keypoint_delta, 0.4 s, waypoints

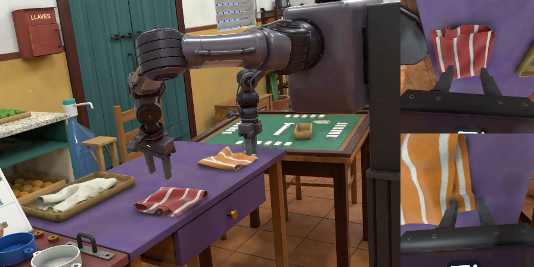R 143 528 1756, -2 100 -3, 51 3 86, 37. L -164 424 1308, 1 95 31, -80 -18 57, 50. Base. Camera 1341, -3 24 97, 99 11 0

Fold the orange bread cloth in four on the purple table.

R500503499504500507498499496 L500500501500500500500500500 B501500500
